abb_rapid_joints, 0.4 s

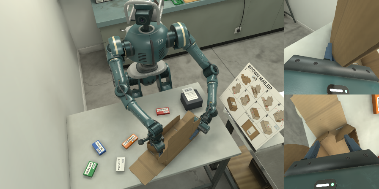R joints 76 5 -73 31 -112 85 99, 638 -134 89, 3 -1 -100, -96 -26 -3, 80. L joints 43 31 -53 67 -64 37 -74, 609 89 69, 43 -82 -37, -88 -47 0, 3. Torso joints 437. Base. Camera 1217 -277 1284, -64 11 -76, 25 96 -8
T_ROB_R: MoveAbsJ [76.2,5.2,-73.0,31.0,-111.9,84.9,99.5], vmax, fine, tool0;
T_ROB_R: g_MoveTo 80.3;
T_ROB_L: MoveAbsJ [43.5,30.9,-53.5,67.0,-64.3,37.4,-74.0], vmax, fine, tool0;
T_ROB_L: g_MoveTo 2.7;
Set_torso [436.8];
Set_base [0.0,0.0,0.0];

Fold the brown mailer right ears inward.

T_ROB_R: MoveAbsJ [78.0,-4.3,-73.1,10.9,-111.5,82.7,93.0], vmax, fine, tool0;
T_ROB_R: g_MoveTo 80.6;
T_ROB_L: MoveAbsJ [43.8,30.4,-53.5,66.0,-64.1,38.3,-74.4], vmax, fine, tool0;
T_ROB_L: g_MoveTo 0.0;
Set_base [0.1,-0.1,0.0];
